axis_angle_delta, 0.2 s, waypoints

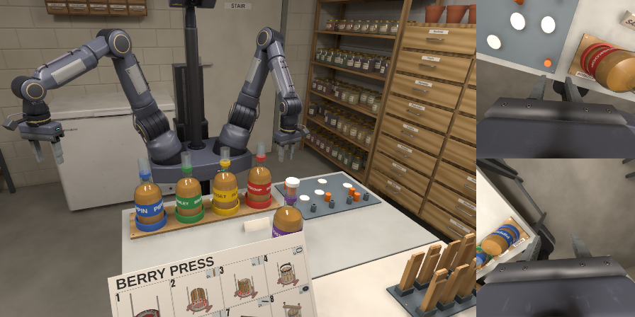R 280 -541 1032, 0 0 -100, -49 -87 0, 60. L 291 313 913, -1 0 -100, 21 -98 0, 38. Base. Camera 1269 -270 1447, -84 32 -43, 34 94 2

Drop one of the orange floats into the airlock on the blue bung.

right position: 0.0 0.0 0.0; rotation: -0.23 0.97 0.04 0.1
left position: -0.6 1.9 -4.5; rotation: 0.08 -0.16 0.98 2.9
base: 0.0 0.0 0.0
